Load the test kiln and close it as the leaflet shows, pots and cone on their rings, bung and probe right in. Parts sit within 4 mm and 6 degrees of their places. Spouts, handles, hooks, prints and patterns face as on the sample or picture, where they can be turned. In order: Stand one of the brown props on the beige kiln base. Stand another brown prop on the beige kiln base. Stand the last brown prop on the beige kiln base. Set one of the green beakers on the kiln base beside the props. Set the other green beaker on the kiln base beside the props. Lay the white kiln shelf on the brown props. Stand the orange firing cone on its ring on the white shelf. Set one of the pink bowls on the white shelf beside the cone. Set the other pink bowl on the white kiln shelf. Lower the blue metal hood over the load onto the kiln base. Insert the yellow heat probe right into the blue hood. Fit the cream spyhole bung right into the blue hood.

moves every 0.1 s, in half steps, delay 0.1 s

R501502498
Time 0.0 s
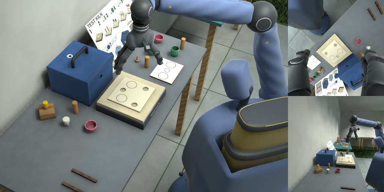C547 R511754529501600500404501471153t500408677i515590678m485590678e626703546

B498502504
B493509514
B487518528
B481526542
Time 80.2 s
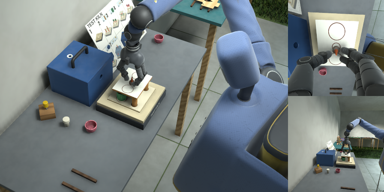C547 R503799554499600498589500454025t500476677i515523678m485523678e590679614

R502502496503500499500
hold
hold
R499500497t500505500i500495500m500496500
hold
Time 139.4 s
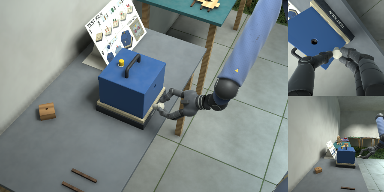C547 R541801518422551537498557418019t500480676i515522678m485520678e638674555

R530508532520498530500e452572513
R513512499513494521500e467596534
R496514477504494510500e507630574
R493510484501496507500e541650595
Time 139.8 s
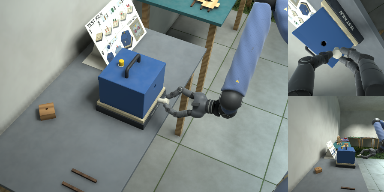C547 R547802522413530539490566425019t500480676i515522678m485520678e634691563

R500502500504500506500e561656594
R508496518506502507500e574656589
R515494537508506507500e585648573
R519498538508506507500e565604548
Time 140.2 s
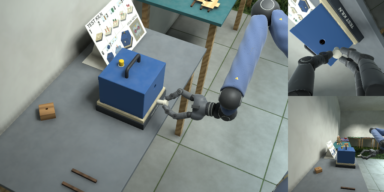C547 R546802522412527539488567427019t500480676i515522678m485520678e646724583

R513500521506504507500e528538516
R505500504506500507500e497496501
R504502502e489484495
R504504502505500504500e495484496
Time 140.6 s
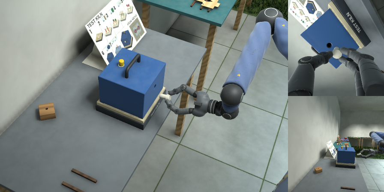C547 R549801528412521542483569430019t500480676i515522678m485520678e654737589

R505500504504500506500
R510502508506500507500e494484493
R515500517512500513500e497482497
R522506526514502519500e500482496
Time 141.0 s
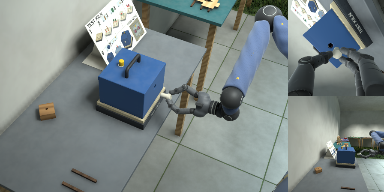C547 R551801529411516542480571432019t500480676i515522678m485520678e652733588

R520504521512500518500t500519492i500482493e493482495
R512502513510500513500e494490498
R504502506
R502502501
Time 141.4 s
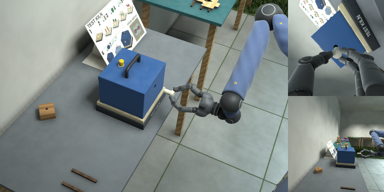C547 R554802534410501543472574439019t500480676i515521678m485520678e651730587

hold
hold
R485498500e474456479
R467496506499498497500e445414454
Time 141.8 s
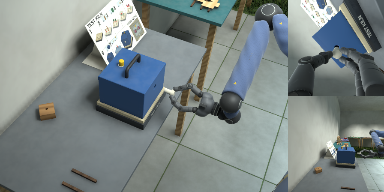C547 R555802534410500543471574439019t500480676i515521678m485520678e652730587

R456492508498496495500e428390434
R457494510498498495500e426388422
R466494510e439410428
R477498510e454438442
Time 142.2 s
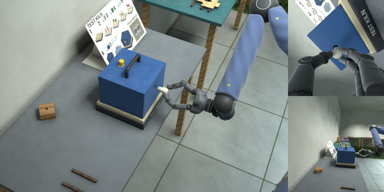C547 R546801537409502541474574438018t500480676i515521678m485520678e637709573

R479500509e459452447
R477500510e455452441
R475500509e450446428
R472498510e444442415
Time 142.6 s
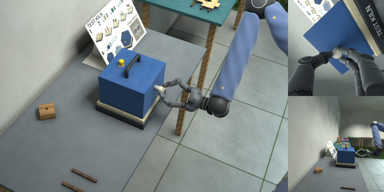C547 R541801539409503541474574438018t500480676i515521677m485520678e627698561

R475500509e451460428
R480500507e465480453
R488500504e482492475
Rt500515494i500487495m500488495e493498491
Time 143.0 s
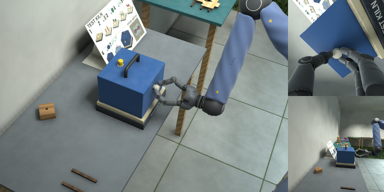C547 R536801541409503541475574438018t500480676i515521677m485520678e617690548

R501500498t500505499i500495499m500496499
Rt500499500i500501500m500501500
R503500497t500498500i500502500m500502500
Rt500497500i500503500m500503500
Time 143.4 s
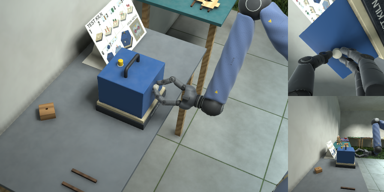C547 R536801542409503541474574438021t500479677i515522678m485521678e618691549

Rt500496500i500504500m500504500
Rt500490500i500510500m500510500
hold
Ri500504500m500506500
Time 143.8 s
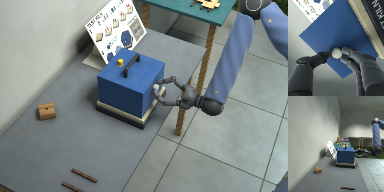C547 R536801541409503542474574438032t500473677i515528678m485526678e618691549

hold
hold
R503502497
hold
hold
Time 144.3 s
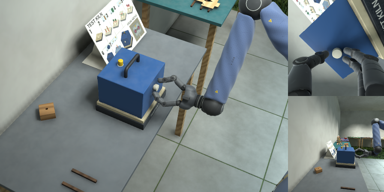C547 R536801541409503542474574438043t500467677i515532678m485532678e618691550

hold
R506500496
R509500495
R511502494
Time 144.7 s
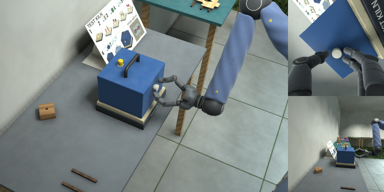C547 R537801541409503542474574438043t500467677i515532678m485532678e619691551

R513502495501500503500
R514502493
R514502493501502503500
R513500490
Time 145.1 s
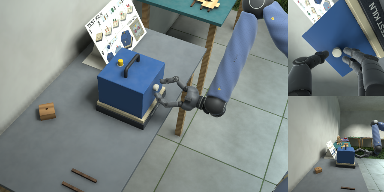C547 R539801540409502542473574438043t500467677i515532678m485532678e625696559

R514504493
R507504488
R503508488501500503500t500504500i500496500m500495500
R500510489t500505500i500495500
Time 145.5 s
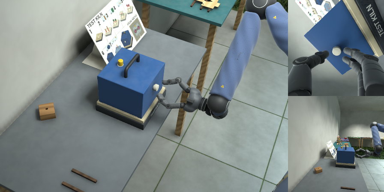C547 R541801539410502543472574439043t500467677i515532678m485532678e630702566

R500510494t500505500m500495500
R499506491502500501500t500505500i500495500m500494500
R499506493t500505500i500495500m500495500
Rt500505500m500495500
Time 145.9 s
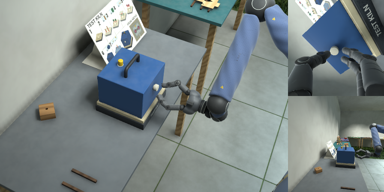C547 R541803537410500543471574439031t500473677i515527678m485526678e632707569

Rt500505500i500495500m500494500
R502500496t500505500i500496500m500495500
Rt500505500i500495500m500494500
Rt500505500i500495500m500494500
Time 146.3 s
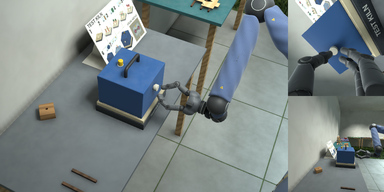C547 R541803537410500543471574439019t500479677i515521678m485519678e632708570

Rt500505500i500495500m500494500
R498500499t500505500i500495500m500494500
R493500501t500505500i500495500m500494500
R488500502t500505500i500495500m500494500
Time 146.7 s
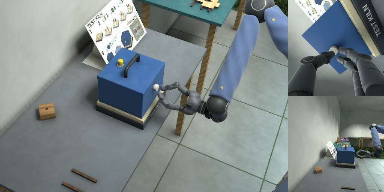C547 R540803537410500543471574439007t500485677i515516678m485513678e631708569

R488500502t500505500i500495500
R490502503i500495500
R492502503t500501500i500498500
R492502503t500504498i500497498m500496498
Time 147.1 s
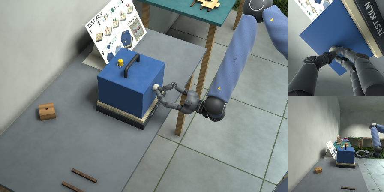C547 R538803538410500543471574439000t500491676i515511678m485507679e628705566

Rt500510496i500493497m500491496
Rt500516492i500488494m500486493
Rt500516492i500488495m500484493
hold
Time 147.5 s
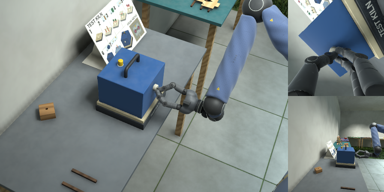C547 R537803539410500543471574439000t500495675i515507677m485506678e627705565

R503500497
R512500492
R522502488t500512494i500491496m500487494
R531502487t500511494i500492496m500490495
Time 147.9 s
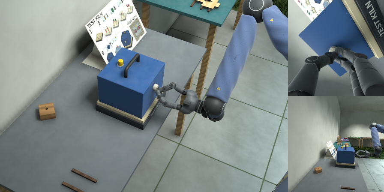C547 R538803538410500543471574440000t500496675i515506676m485504678e629706566

R530500484t500509495i500494497m500492495
R528502485t500498498i500503499m500502498
R520502489t500483501i500515501m500515500
R509500493t500479502i500519502m500517501
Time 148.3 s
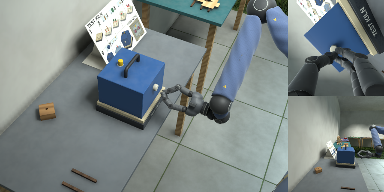C547 R544803535410500544471574439000t500495674i515507676m485506677e636712574

Rt500481503m500517502
hold
hold
R515500491t500494500i500506500m500507500
